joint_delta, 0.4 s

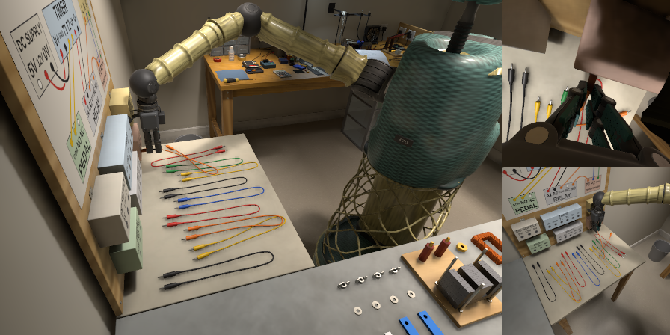R joints 129 55 33 77 -65 -71 34, 810 -610 93, 4 -2 -100, -44 -90 0, 10. Torso joints 573. Base. Camera 1171 255 676, -56 -57 -61, -73 69 3

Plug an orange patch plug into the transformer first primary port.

R505506497513478520517490 B500500500
